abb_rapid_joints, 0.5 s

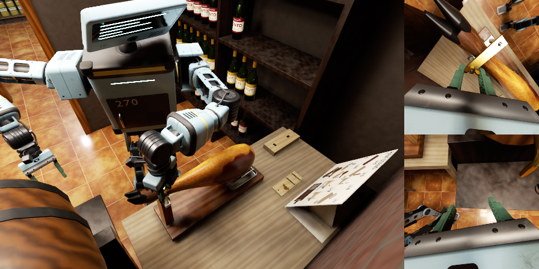R joints 18 108 -37 134 -106 22 8, 338 -368 175, 42 32 -85, 61 -79 1, 75. L joints 108 16 -84 73 -89 98 -66, 547 80 309, 1 1 -100, -83 55 0, 32. Torso joints 489. Base. Camera 944 121 942, -70 14 -70, 19 98 1
T_ROB_R: MoveAbsJ [17.9,107.9,-37.0,134.4,-106.1,22.3,7.9], vmax, fine, tool0;
T_ROB_R: g_MoveTo 74.9;
T_ROB_L: MoveAbsJ [108.1,16.4,-84.1,73.2,-89.2,97.8,-66.5], vmax, fine, tool0;
T_ROB_L: g_MoveTo 31.7;
Set_torso [488.9];
Set_base [0.0,0.0,0.0];

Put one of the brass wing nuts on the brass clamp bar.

T_ROB_L: MoveAbsJ [108.2,16.1,-84.1,72.5,-88.8,98.4,-66.8], vmax, fine, tool0;
T_ROB_L: g_MoveTo 43.7;
Set_base [-0.1,-0.2,0.0];
